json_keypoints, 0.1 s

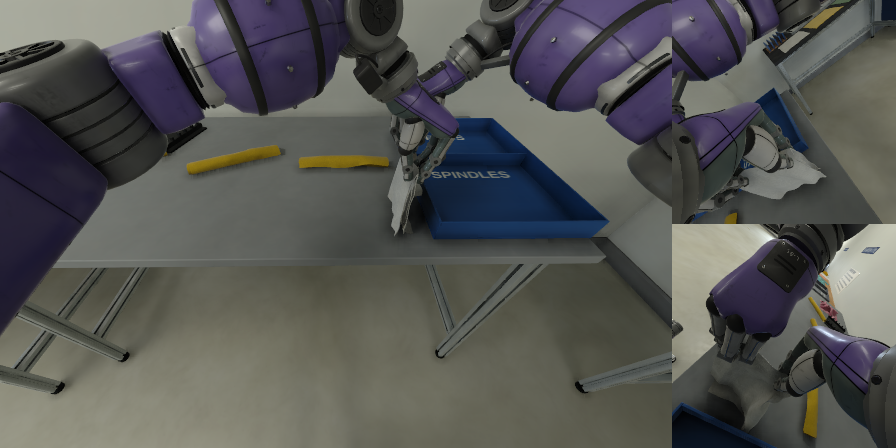R 617 -138 1014, 0 2 -100, 0 100 2, 0, tips 16 36 125, 21 52 126, 4 48 127, -12 47 122. L 524 -134 1013, 0 0 -100, 0 100 0, 0, tips 13 -35 125, 22 -51 126, 3 -50 126, -12 -47 122. Base. Head 0 46. Camera 187 0 1241, 70 0 -72, 0 -100 0
{"right": {"points": [617.1, -140.4, 1133.6, 617.0, -148.4, 1013.4, 617.1, -128.4, 1013.7], "thumb": [15.5, 36.4, 125.2], "index": [21.0, 52.0, 126.1], "middle": [4.2, 48.4, 126.5], "ring": [-12.3, 47.0, 121.7]}, "left": {"points": [523.6, -133.9, 1132.8, 523.6, -124.1, 1012.8, 523.5, -144.3, 1012.9], "thumb": [13.2, -35.5, 125.5], "index": [21.8, -51.1, 125.8], "middle": [3.5, -50.3, 126.1], "ring": [-12.5, -47.2, 121.9]}, "base": [0.0, 0.0, 0.000], "head": [0.000, 0.800]}

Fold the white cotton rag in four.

{"right": {"points": [617.3, -142.6, 1142.6, 619.3, -152.7, 1022.6, 619.4, -132.7, 1022.6], "thumb": [15.5, 48.3, 121.3], "index": [20.3, 45.0, 123.9], "middle": [4.6, 43.8, 124.3], "ring": [-12.3, 46.8, 121.6]}, "left": {"points": [524.7, -135.2, 1142.8, 525.8, -128.6, 1022.6, 525.7, -148.6, 1023.1], "thumb": [15.6, -49.1, 120.8], "index": [20.7, -43.8, 123.0], "middle": [4.4, -45.8, 123.4], "ring": [-12.0, -46.5, 121.2]}, "head": [0.000, 0.798]}
